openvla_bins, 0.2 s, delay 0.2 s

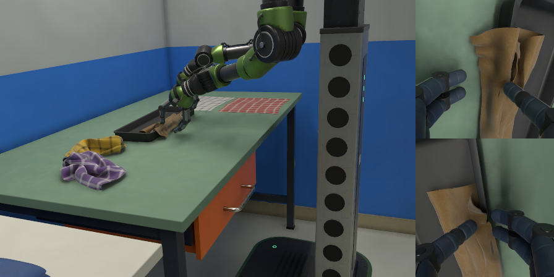R -93 -127 1693, -6 94 33, 92 18 -34, 17, tips 0 -18 145, 12 16 147, -12 16 147. L -138 -51 1485, -38 83 40, -87 -47 16, 43, tips 0 31 145, 12 -30 146, -12 -30 147. Base. Camera 1204, -5 -96 -28

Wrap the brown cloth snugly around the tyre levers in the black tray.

126 128 129 128 128 128 14 128 130 128 128 125 128 128 126 128 128 128 128 128 128 128 87 128 128 128 128 128 128 128 128 128 128 128 128
